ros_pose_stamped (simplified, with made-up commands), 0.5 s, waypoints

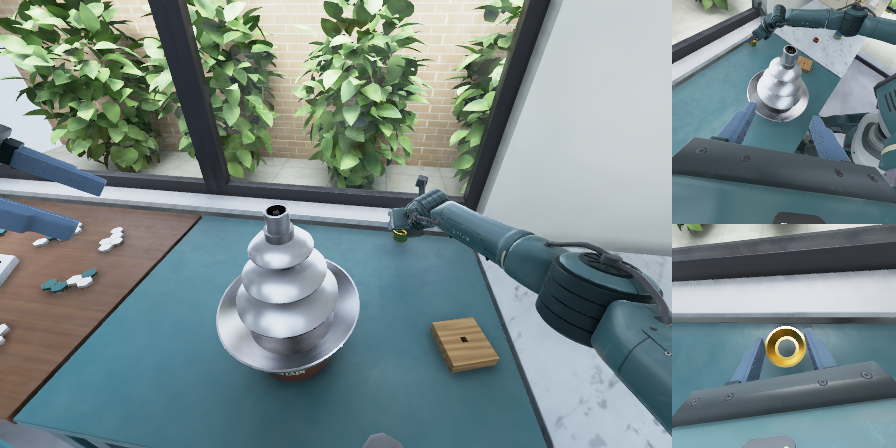R 757 -80 67, 67 15 -73, 23 -97 1, 54. L 318 312 374, 36 -69 -63, -89 -46 0, 76. Base. Head 8 36. Camera 116 13 525, 80 12 -59, 14 -99 0
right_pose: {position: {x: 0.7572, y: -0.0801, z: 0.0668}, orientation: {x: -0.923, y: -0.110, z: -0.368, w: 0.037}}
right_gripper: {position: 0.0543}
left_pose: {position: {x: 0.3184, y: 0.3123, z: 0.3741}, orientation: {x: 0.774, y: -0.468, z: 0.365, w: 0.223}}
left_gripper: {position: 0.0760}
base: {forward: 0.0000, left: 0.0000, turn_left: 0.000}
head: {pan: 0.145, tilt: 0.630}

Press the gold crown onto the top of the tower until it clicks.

right_pose: {position: {x: 0.7339, y: -0.0687, z: 0.1616}, orientation: {x: -0.917, y: -0.152, z: -0.364, w: 0.053}}
right_gripper: {position: 0.0444}
left_pose: {position: {x: 0.3180, y: 0.3122, z: 0.3743}, orientation: {x: 0.774, y: -0.468, z: 0.365, w: 0.223}}
base: {forward: -0.0005, left: -0.0003, turn_left: 0.000}
head: {pan: 0.144, tilt: 0.628}
